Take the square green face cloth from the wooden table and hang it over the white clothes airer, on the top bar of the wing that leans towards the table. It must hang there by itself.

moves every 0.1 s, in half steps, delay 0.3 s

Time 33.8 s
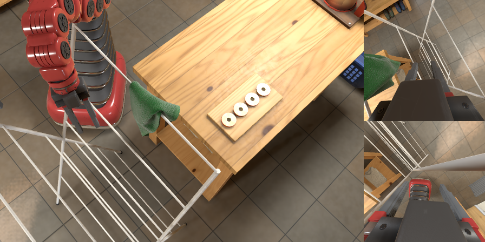C567 R368747361500600500400500503080e342675404 L452722335524590463408509463034e442681405

hold
hold
hold
hold
hold
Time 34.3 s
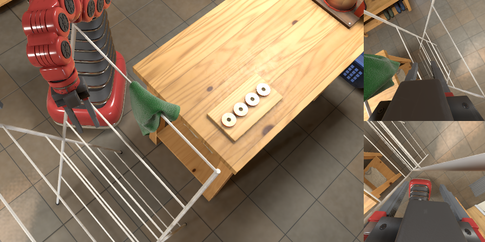C567 R368747361500600500400500503080e342675404 L452722335524590462407509463034e442681405

hold
hold
hold
hold
hold
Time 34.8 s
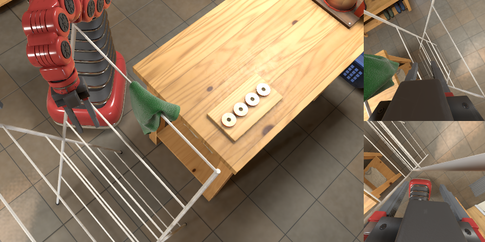C567 R368747361500600500400500503080e342675404 L452722335524590462407509463034e442681405

hold
hold
hold
hold
hold
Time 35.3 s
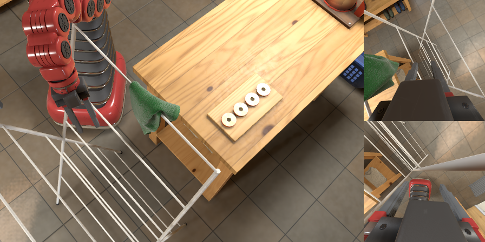C567 R368747361500600500400500503080e342675404 L452722335524590462407509463034e442681405

hold
hold
hold
hold
hold
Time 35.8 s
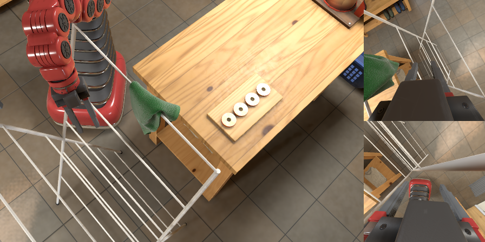C567 R368747361500600500400500503080e342675404 L452722335524590462407509463034e442681405

done
